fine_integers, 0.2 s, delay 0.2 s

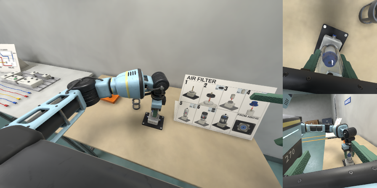R 342 -231 1226, 6 100 -7, 99 -5 9, 110. L 491 36 962, 0 0 -100, 99 11 0, 50. Base. Head 15 42. Camera 141 22 1409, 71 20 -67, 26 -96 0
34178,-23075,122612,-12581,-13030,-12861,11000,49140,3607,96224,-20889,-23414,-9,5021,0,0,0,2673,7363

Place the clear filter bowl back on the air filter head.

34174,-23080,122606,-12581,-13029,-12861,11000,49174,3596,95910,-20903,-23415,-9,4034,2,5,2,2648,7359
